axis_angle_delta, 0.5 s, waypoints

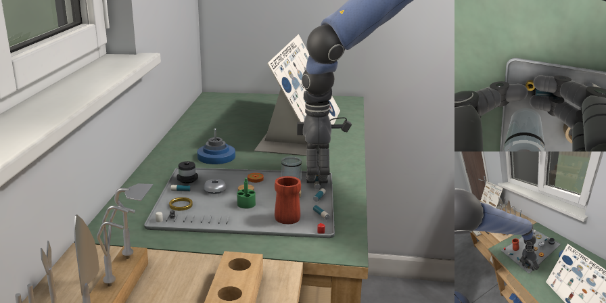R 206 -849 7, 0 0 -100, 52 85 0, 5, tips 0 -16 158, 15 14 159, -15 11 160. Base. Camera 1051 274 647, -43 -82 -37, -88 48 -3

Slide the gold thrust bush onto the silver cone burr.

position: 0.0 0.0 8.0; rotation: -0.14 -0.95 -0.26 0.3; gripper: 0.1; thumb: 0.0 0.2 -0.1; index: 0.0 -0.3 0.0; middle: 0.0 -0.2 -0.1
base: 0.0 0.0 0.0
